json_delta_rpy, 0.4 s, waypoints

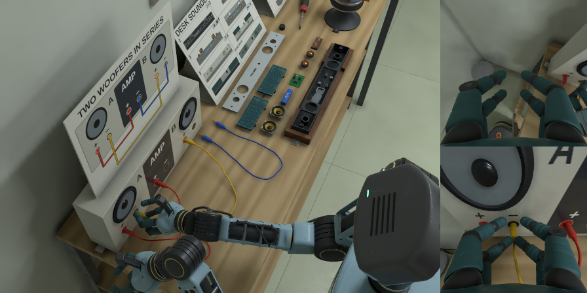R 643 -58 74, 89 4 -45, 5 -100 0, 20, tips 19 -18 131, 19 18 131, -19 8 129, -19 -9 130. L 534 154 197, 61 28 -74, 42 -91 0, 22, tips 19 19 131, 19 -20 131, -19 -19 131, -19 19 131. Base. Camera 142 387 1266, 29 -51 -81, -87 -49 -1

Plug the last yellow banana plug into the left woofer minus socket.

{"right": {"position": {"x": -4.7, "y": -0.8, "z": 0.2}, "rotation": {"roll": 0.0, "pitch": -0.3, "yaw": 0.0}, "thumb": {"thumb_x": 0.0, "thumb_y": 0.8, "thumb_z": -0.1}, "index": {"index_x": 0.0, "index_y": 0.1, "index_z": 0.0}, "middle": {"middle_x": 0.0, "middle_y": -14.7, "middle_z": -5.3}, "ring": {"ring_x": 0.0, "ring_y": 15.1, "ring_z": -6.4}}, "left": {"position": {"x": -0.8, "y": 0.0, "z": 0.5}, "rotation": {"roll": 0.1, "pitch": -0.1, "yaw": 0.0}, "grip": 0.19, "thumb": {"thumb_x": 0.0, "thumb_y": 0.8, "thumb_z": 0.0}, "index": {"index_x": 0.0, "index_y": 0.3, "index_z": 0.0}, "middle": {"middle_x": 0.0, "middle_y": -0.3, "middle_z": 0.0}, "ring": {"ring_x": 0.0, "ring_y": 0.1, "ring_z": 0.0}}, "base": {"forward": 0.2, "left": 0.0, "turn_left": 0.0}}
